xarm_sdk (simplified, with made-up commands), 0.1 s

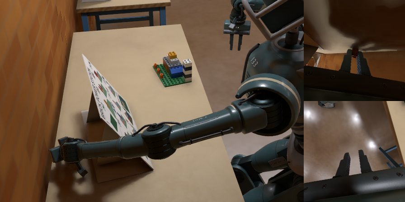R 292 -420 130, 0 0 -100, 98 21 0, 23. L 714 342 19, 65 -49 -58, 60 80 -1, 15. Base. Camera -62 1173 977, 36 -73 -58, -91 -41 -4
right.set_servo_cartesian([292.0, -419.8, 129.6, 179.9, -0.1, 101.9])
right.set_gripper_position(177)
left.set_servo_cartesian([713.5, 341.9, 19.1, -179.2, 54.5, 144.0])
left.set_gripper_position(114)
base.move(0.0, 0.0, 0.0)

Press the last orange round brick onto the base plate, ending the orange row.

left.set_servo_cartesian([713.5, 341.9, 31.1, -179.3, 54.4, 143.9])
left.set_gripper_position(65)
